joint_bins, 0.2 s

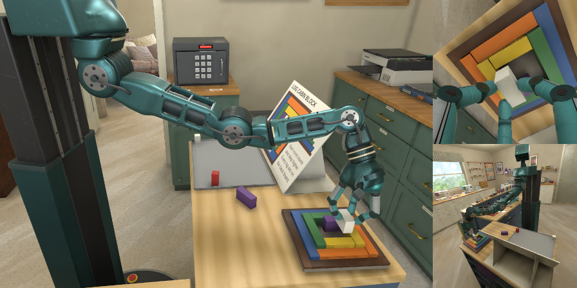R joints -2 63 43 -30 -80 -132, 703 -32 94, -2 -1 -100, -67 74 1, 27, tips 0 -20 151, 24 14 152, -16 9 152. Torso joints 639. Base. Camera 476 -660 589, -16 87 -46, 98 18 0

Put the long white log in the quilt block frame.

128 128 124 127 131 130 21 128 128 128 128 128 128 128 128 128 128 128 128 128
